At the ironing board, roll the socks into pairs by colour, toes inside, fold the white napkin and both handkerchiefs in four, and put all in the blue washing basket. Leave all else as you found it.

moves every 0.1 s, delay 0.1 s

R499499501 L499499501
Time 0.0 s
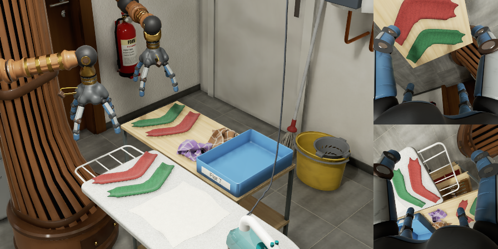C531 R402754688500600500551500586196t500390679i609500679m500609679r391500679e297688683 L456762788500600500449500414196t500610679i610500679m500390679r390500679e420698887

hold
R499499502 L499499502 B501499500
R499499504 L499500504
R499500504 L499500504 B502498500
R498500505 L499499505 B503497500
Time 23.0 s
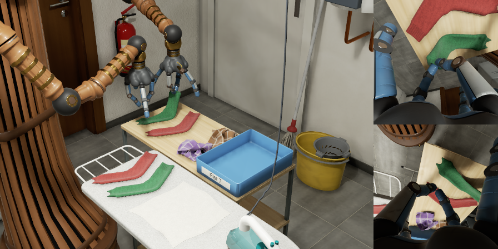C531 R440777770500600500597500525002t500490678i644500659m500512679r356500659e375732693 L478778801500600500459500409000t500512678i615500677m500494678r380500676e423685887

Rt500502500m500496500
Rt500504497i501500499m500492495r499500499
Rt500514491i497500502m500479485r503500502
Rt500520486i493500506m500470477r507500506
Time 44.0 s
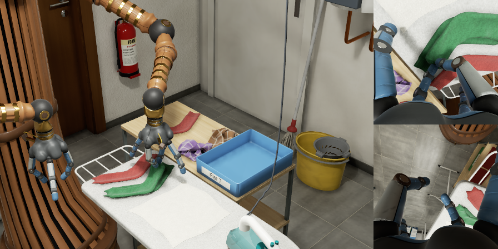C531 R368781638500600500597500526046t500467679i646500658m500533679r354500657e279679593 L463791670500600500451500413000t500512678i615500677m500494678r380500676e466694772

L510513514500495500500
L509510512500496499500
L506507509500497499500e500501503
L503504507
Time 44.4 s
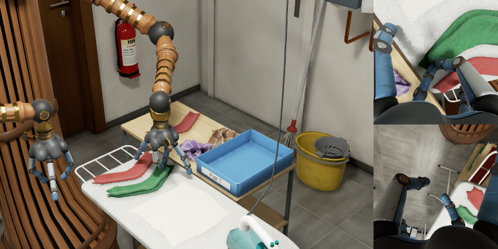C531 R368781638500600500597500526046t500467679i646500658m500533679r354500657e279679593 L468796675500600500457500410000t500512678i615500677m500494678r380500676e466696776

L501501504500499500500
hold
hold
hold
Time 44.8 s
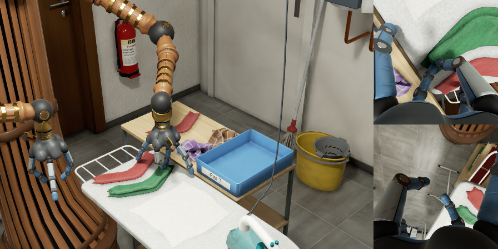C531 R368781637500600500597500526046t500467679i646500658m500533679r354500657e279679593 L469797676500600500459500409000t500512678i615500677m500494678r380500676e466696777

L500500502t500480486i503500499m500529477r498500498
L501501504t500493493i514500493m500510489r488500493
L501500505t500508499i526500484m500486499r480500487
L501499506t500514501i522500486m500480501r479500485
L501499506t500517504i516500489m501477503r485500488
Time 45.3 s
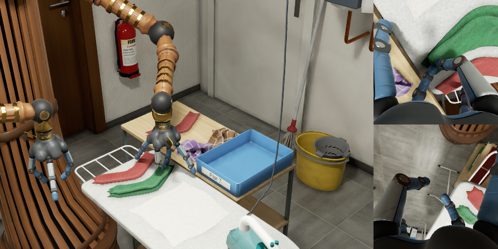C531 R368781637500600500597500526046t500467679i646500658m500533679r354500657e279679593 L469797677500600500459500409005t500515676i633500668m500490675r365500667e466697778

L501499506t500509502i509500493m500486503
L502499505m500495501
L502498505t500499500
L501497504m500501500
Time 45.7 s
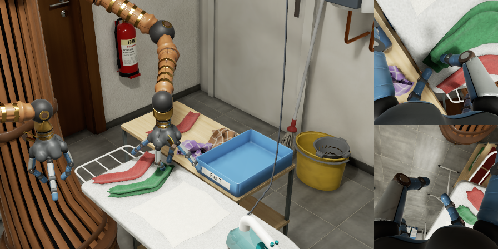C531 R368781638500600500597500526046t500467679i646500658m500533679r354500657e279679593 L470797679500600500459500409036t500528679i646500658m500472679r355500658e466697780

L501494504
L501490504
L501485505e505492503
L502478512e508488510
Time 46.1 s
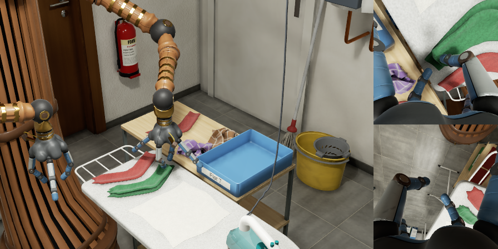C531 R368781637500600500597500526046t500467679i646500658m500533679r354500657e279679593 L471794681500600500459500409034t500527679i646500658m500473679r354500658e468695782

L504473520e509487520
L506474531e508490530
L506478538e506491535
L503487526
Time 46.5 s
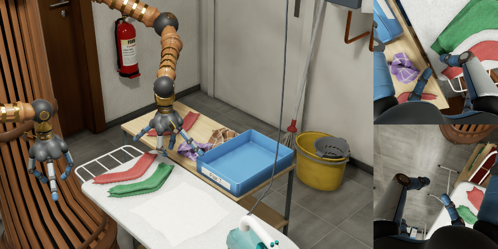C531 R368781637500600500597500526046t500467679i646500658m500533679r354500657e279679593 L473783691501600500459500409034t500527679i646500658m500473679r354500658e472690796

L500496510
hold
hold
hold
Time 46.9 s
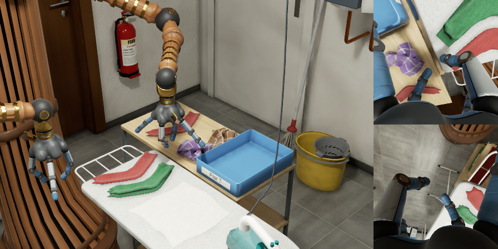C531 R368781638500600500597500526046t500467679i646500658m500533679r354500657e279679594 L473781695500600500459500409034t500527679i646500658m500473679r354500658e472690797

R499499502
L501499505
L502499509
L504499517
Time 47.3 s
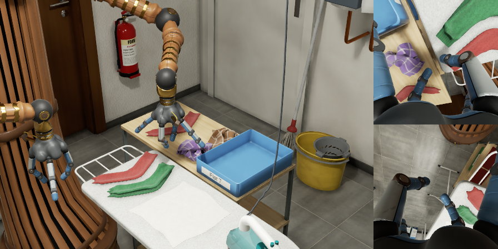C531 R368781638500600500597500526046t500467679i646500658m500533679r354500657e278679594 L474781696500600500459500409034t500527679i646500658m500473679r354500658e472689799

L507500527e500498523
L510500536e500496531
L512499542e498496536
L512499545e496496538
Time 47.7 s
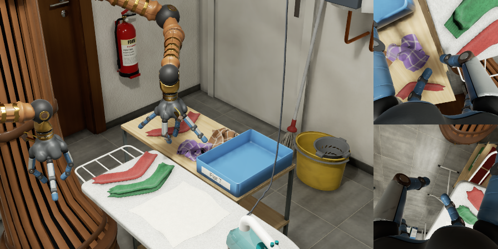C531 R368781638500600500597500526046t500467679i646500658m500533679r354500657e278679593 L478782708500600500459500409034t500527679i646500658m500473679r354500658e472688813

L512499545e494495538
L511500545e493495536
L512500544e492494535
L511500544e491493534
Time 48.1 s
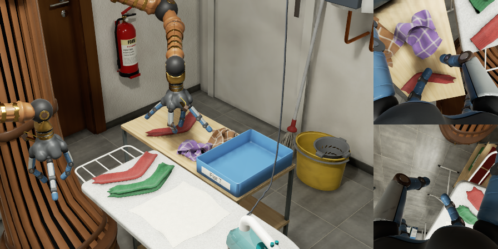C531 R368781638500600500597500526046t500467679i646500658m500533679r354500657e278679594 L483781728500600500459500409034t500527679i646500658m500473679r354500658e468686831

L511499544e490493533
L510499544e489493532
L509499543e489492531
L510500543e488491530
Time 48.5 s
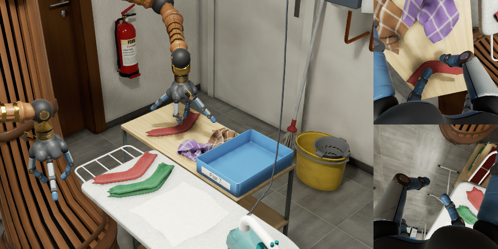C531 R368781638500600500597500526046t500467679i646500658m500533679r354500657e278679593 L488781747500600500458500409034t500527679i646500658m500473679r354500658e463682847

L510502545e486492529
L510505547e484493529
L509509548e482495529
L509513548e482498525
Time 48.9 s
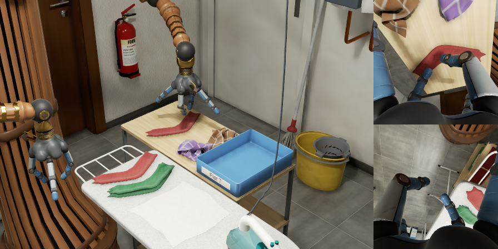C531 R368781638500600500597500526046t500467679i646500658m500533679r354500657e278679593 L493783767500600500458500409034t500527679i646500658m500473679r354500658e455679861

L508517545e483501520
L506521538e485504515
L505523530e489506509
L503527521
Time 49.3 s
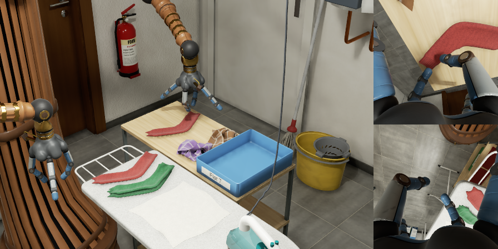C531 R368781638500600500597500526046t500467679i646500658m500533679r354500657e279679593 L497792785500600500459500409034t500527679i646500658m500473679r354500658e448680869

L501531513
L499527507
L499518502
L499509501
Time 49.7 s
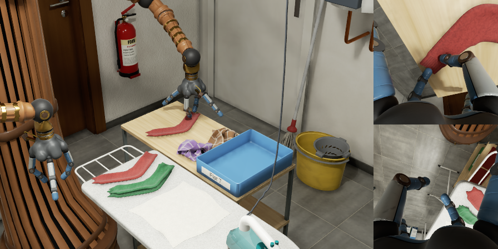C531 R368781638500600500597500526046t500467679i646500658m500533679r354500657e279679593 L498804791500600500459500409034t500527679i646500658m500473679r354500658e446687868

hold
hold
L499503500
Lt500502501m500499501
Lt500496501m500504501
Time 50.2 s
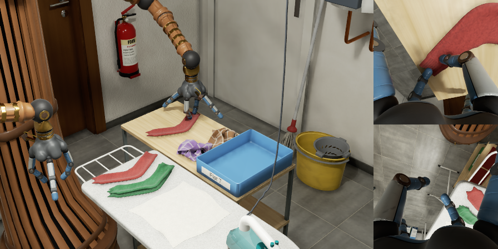C531 R368781638500600500597500526046t500467679i646500658m500533679r354500657e279679593 L498805790500600500459500409032t500526678i646500658m500474678r354500658e446687867

hold
Lt500496500m500504500
Lt500495500m500505500
Lt500496500
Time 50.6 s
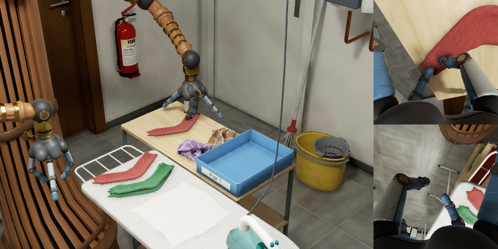C531 R368781638500600500597500526046t500467679i646500658m500533679r354500657e279679593 L498805790500600500459500409021t500520678i646500658m500480678r354500658e446687867

Lt500496501m500503501
Lt500497501m500503501
Lt500497501m500503501
Lt500496501m500504501
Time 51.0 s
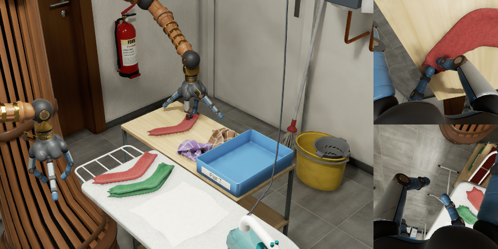C531 R368781638500600500597500526046t500467679i646500658m500533679r354500657e279679593 L498805790500600500459500409009t500513678i646500658m500485678r354500658e446687867

Lt500496501m500504501
Lt500496501m500504501
Lt500495500m500504500
Lt500499499m500501499
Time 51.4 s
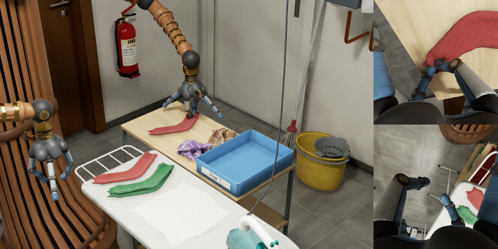C531 R368781638500600500597500526046t500467679i646500658m500533679r354500657e279679593 L498805790500600500459500409000t500509680i646500658m500489679r354500658e446687867

Lt500489493i498500502m500515491r503500503
Lt500480487i494500505m500528481r508500506
Lt500474483i491500508m500535474
Lt500475483i491500507r508500506
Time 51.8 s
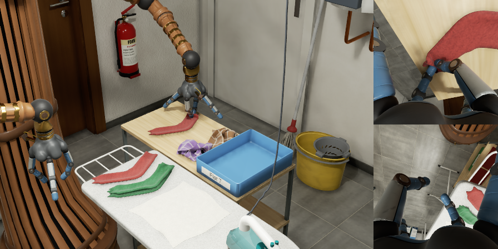C531 R368781638500600500597500526046t500467679i646500658m500533679r354500657e279679593 L498805790500600500459500409000t500508679i641500662m500490678r361500663e446687867

Li492500506r508500506
Li492500506r508500505
Li492500505r508500505
Li492500505r508500505
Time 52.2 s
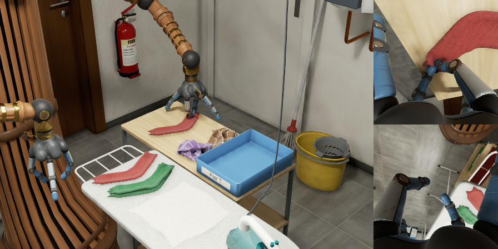C531 R368781638500600500597500526046t500467679i646500658m500533679r354500657e279679593 L498805790500600500459500409000t500508679i631500669m500490678r370500669e446687867

L498501501i495500503r508500505e504497498
R499499500 L498496500i494500503r509500505e504495499
R499499499 L497486498500501500500r509500504
R498500497 L495474496500503500500i495500502r507500503
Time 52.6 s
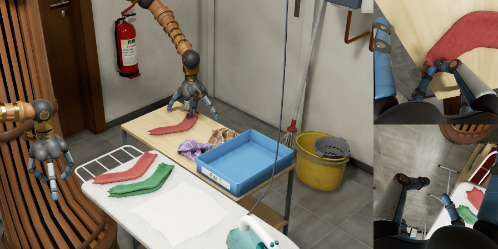C531 R368781637500600500597500526046t500467679i646500658m500533679r354500657e278679593 L498802790500600500458500409000t500508679i623500674m500490678r380500675e446685868

R497500496 L493465494500503500500i495500502
R496499496 L492459491500503500500i495500502e507478505
R497500495 L490456490500504501500i495500502e509474504
R497500495 L489455489500504501500e508476503
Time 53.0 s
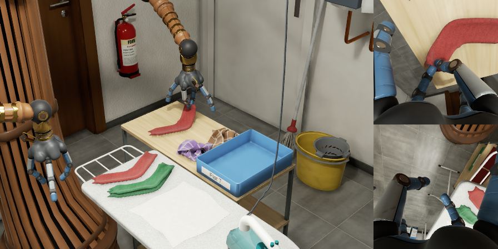C531 R367781636500600500597500526046t500467679i646500658m500533679r354500657e277678593 L494785786501600500453500412000t500508679i617500676m500490678r384500676e448675872

R497500495 L488456488500504501500e507478502
R497499495 L487456488500504501500e507478501
R497499495 L486457487500504501500e508478499
R497500495 L485458485500503500500e509479497
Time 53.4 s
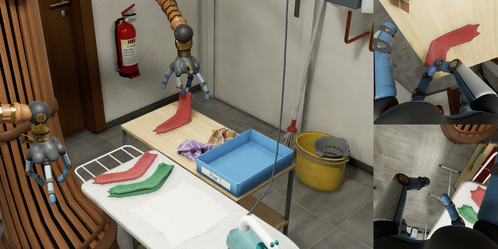C531 R366781633500600500597500526046t500467679i646500658m500533679r354500657e276676593 L489766781500600500448500415000t500508679i616500677m500490678r384500677e450665873

R497500495 L484459484500503500500e510480495
R497500495 L484461484500504501500e511480493
R498500495 L483463482500504501500
R498500495 L483465481500504501500
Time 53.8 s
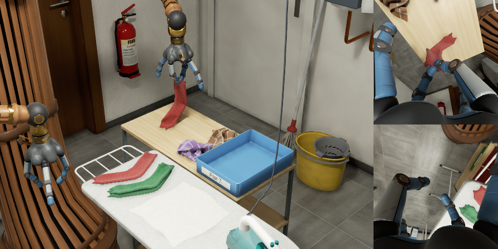C531 R365781631500600500597500526046t500467679i646500658m500533679r354500657e274675593 L482749774501600500443500418000t500508679i616500677m500490678r384500677e454656872

R497499495 L481467479500505501500
R497499495 L480467476500505501500
R497500495 L478468472500505501500e520483477
R497500495 L478469470500504500500
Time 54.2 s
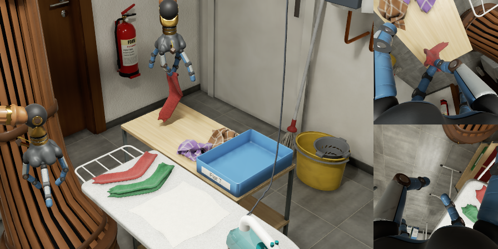C531 R364781628500600500597500526046t500467679i646500658m500533679r354500657e273674594 L473734763500600500437500422000t500508679i616500677m499490678r384500677e460650866

R497499495 L477471468500504500500
R497499496 L476475466500505501500
R498499496 L476481466500505501500e522492465
R498500496 L477488466500505501500e522494462
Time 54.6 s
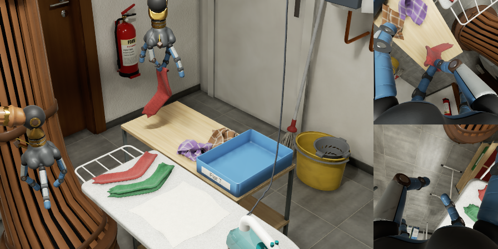C531 R364781626500600500597500526046t500467679i646500658m500533679r354500657e272672594 L463723748500600500432500427000t500508679i616500677m499490678r384500677e469645852

R497500496 L478493466500505500500e520499460
R497499496 L477497466500504500500e519504459
R497498495 L477499466499504500500e516503457
R497501496 L477501466499504501500e514505457
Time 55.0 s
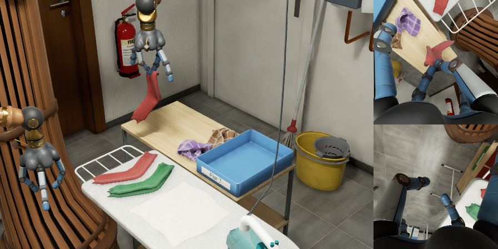C531 R363781624500600500597500526046t500467679i646500658m500533679r354500657e270672594 L453722733500600501427501431000t500508679i616500677m499490678r384500677e477645833

R498499495 L479499466499504500500
R498500496 L478501465500504500500
R498498496 L478499464500504500500
R497499496 L478499464499504500500e506502452
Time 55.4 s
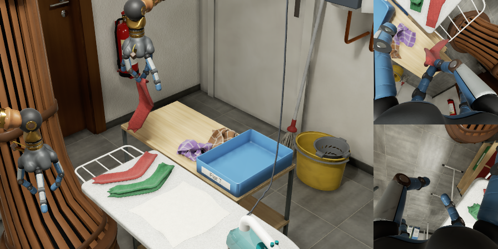C531 R362781621500600500597500526046t500467679i646500658m500533679r354500657e269671594 L444721716500600501423501436000t500508679i616500677m499490678r384500677e482647812

R497499496 L479500463499503500500e505501455
R498499497 L479500463499504500500e502502453
R498499497 L479500463499504500500e499503452
R498499496 L479500462499504500500e497504453
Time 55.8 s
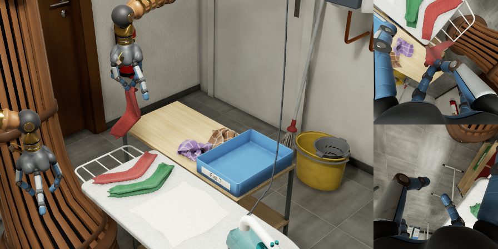C531 R361781619500600500597500526046t500467679i646500658m500533679r354500657e268669594 L434722699500600501420501440000t500508679i616500677m499490678r384500677e483647791

R497500496 L479501461499504500500e495504453
R497499496 L479501461499504500500e493502454
R498499496 L479501460499504500500e490502453
R498499496 L479501460499504500500e488502454
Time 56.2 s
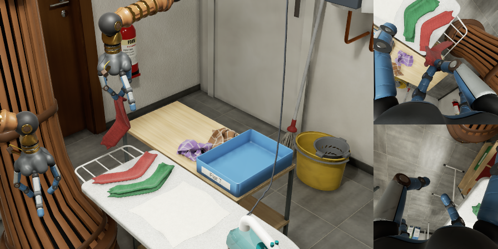C531 R360781617500600500597500526046t500467679i646500658m500533679r354500657e267668594 L425722681500600501416501445000t500508679i616500677m499490678r384500677e479647769

R498499497 L479501459499504500500e486503455
R498499497 L479501458499503500500e483505455
R498499497 L480501460499503500500e482503458
R498499497 L483502465498503500500e483500464
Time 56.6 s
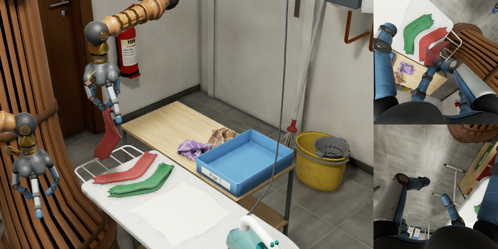C531 R359781614500600500597500526046t500467679i646500658m500533679r354500657e266667594 L415723662500600502414501450000t500508679i616500677m499490678r384500677e472648749

R498499499 L487501473498503500500e486502473
R499498500 L491500483
L495500492
hold
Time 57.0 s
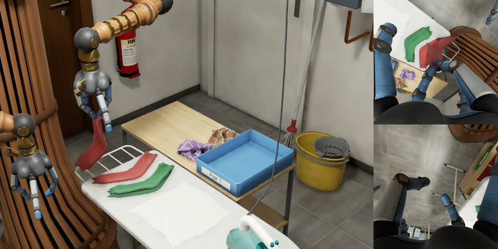C531 R359781613500600500597500526046t500467679i646500658m500533679r354500657e266667594 L411724652500600501412500452000t500508679i616500677m499490678r384500677e467649740

hold
hold
hold
hold
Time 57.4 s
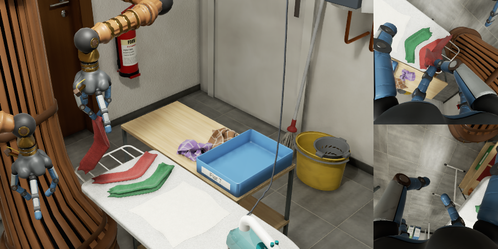C531 R359781614500600500597500526046t500467679i646500658m500533679r354500657e266667594 L411724652500600500412500452000t500508679i616500677m499490678r384500677e467649741

hold
hold
hold
hold
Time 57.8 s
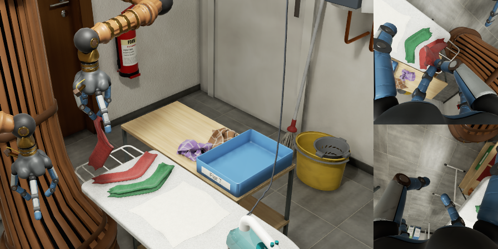C531 R359781613500600500597500526046t500467679i646500658m500533679r354500657e266667594 L411724652500600500412500452000t500508679i616500677m499490678r384500677e467649741

hold
hold
hold
hold
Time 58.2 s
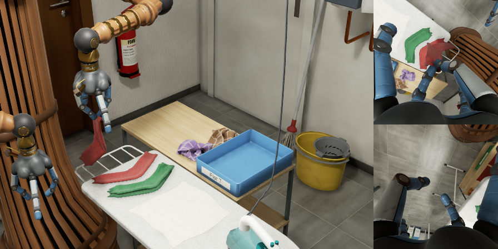C531 R359781613500600500597500526046t500467679i646500658m500533679r354500657e266667594 L411724652500600500412500452000t500508679i616500677m499490678r384500677e467649741

hold
hold
hold
hold
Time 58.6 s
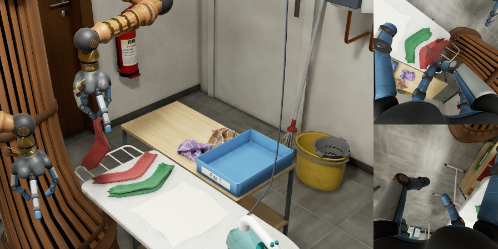C531 R359781613500600500597500526046t500467679i646500658m500533679r354500657e266667594 L411724652500600500412500452000t500508679i616500677m499490678r384500677e467649741

hold
hold
hold
hold
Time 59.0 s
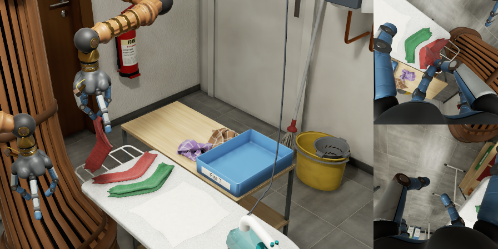C531 R359781613500600500597500526046t500467679i646500658m500533679r354500657e266667594 L411724652500600500412500452000t500508679i616500677m499490678r384500677e467649741

hold
hold
hold
hold
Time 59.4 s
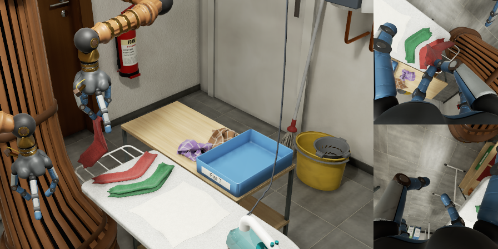C531 R359781613500600500597500526046t500467679i646500658m500533679r354500657e266667594 L411724652500600500412500452000t500508679i616500677m499490678r384500677e467649741

hold
hold
hold
hold
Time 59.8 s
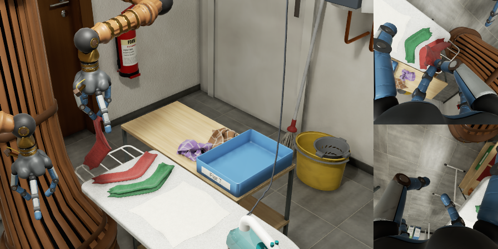C531 R359781613500600500597500526046t500467679i646500658m500533679r354500657e266667594 L411724652500600500412500452000t500508679i616500677m499490678r384500677e467649741

hold
hold
hold
hold
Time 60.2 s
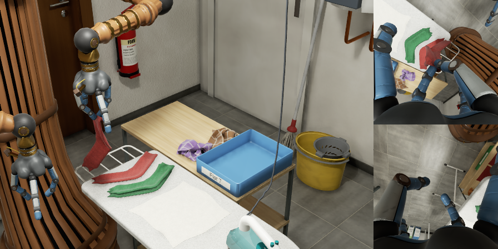C531 R359781613500600500597500526046t500467679i646500658m500533679r354500657e266667594 L411724652500600500412500452000t500508679i616500677m499490678r384500677e467649741

hold
hold
hold
hold
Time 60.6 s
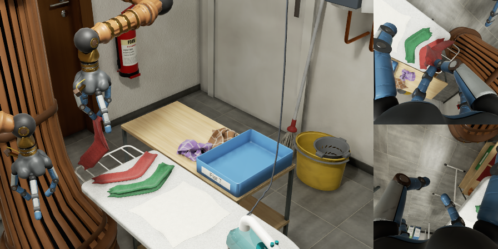C531 R359781613500600500597500526046t500467679i646500658m500533679r354500657e266667594 L411724652500600500412500452000t500508679i616500677m499490678r384500677e467649741

hold
hold
hold
hold
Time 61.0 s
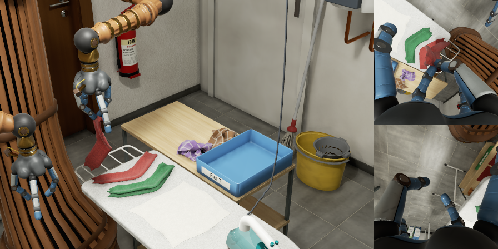C531 R359781613500600500597500526046t500467679i646500658m500533679r354500657e266667594 L411724652500600500412500452000t500508679i616500677m499490678r384500677e467649741

hold
hold
hold
hold
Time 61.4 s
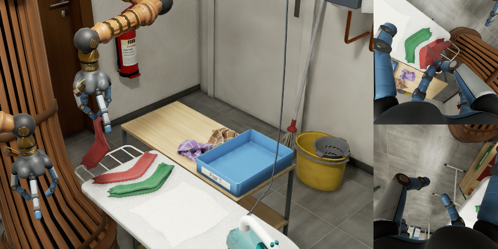C531 R359781613500600500597500526046t500467679i646500658m500533679r354500657e266667594 L411724652500600500412500452000t500508679i616500677m499490678r384500677e467649741

hold
hold
hold
hold
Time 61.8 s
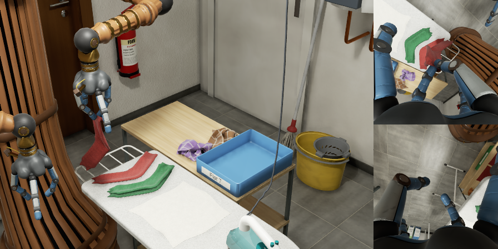C531 R359781613500600500597500526046t500467679i646500658m500533679r354500657e266667594 L411724652500600500412500452000t500508679i616500677m499490678r384500677e467649741

hold
hold
hold
hold
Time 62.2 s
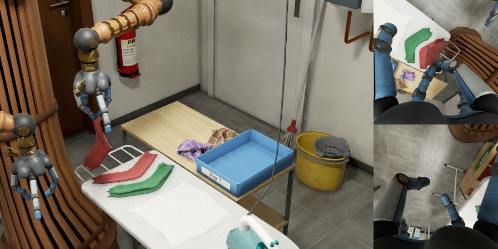C531 R359781613500600500597500526046t500467679i646500658m500533679r354500657e266667594 L411724652500600500412500452000t500508679i616500677m499490678r384500677e467649741

hold
hold
hold
hold
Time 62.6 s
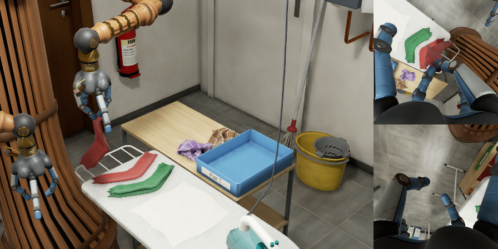C531 R359781613500600500597500526046t500467679i646500658m500533679r354500657e266667594 L411724652500600500412500452000t500508679i616500677m499490678r384500677e467649741

hold
hold
hold
hold
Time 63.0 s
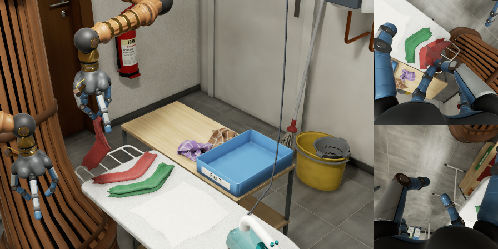C531 R359781613500600500597500526046t500467679i646500658m500533679r354500657e266667594 L411724652500600500412500452000t500508679i616500677m499490678r384500677e467649741

hold
hold
hold
hold
